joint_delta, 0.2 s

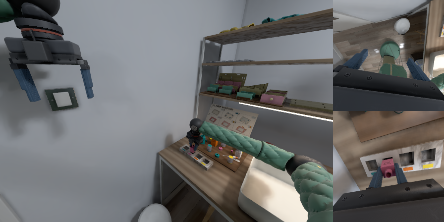R joints 55 60 -55 109 67 -95 108, 751 -406 76, 13 -6 -99, -91 -39 -10, 33. L joints 130 48 -85 120 -49 104 -101, 498 152 563, 0 0 -100, 0 -100 0, 110. Torso joints 607. Base. Camera 151 -27 626, 90 -26 -35, -27 -96 0

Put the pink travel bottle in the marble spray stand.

R500500500498500500499494 B500500500
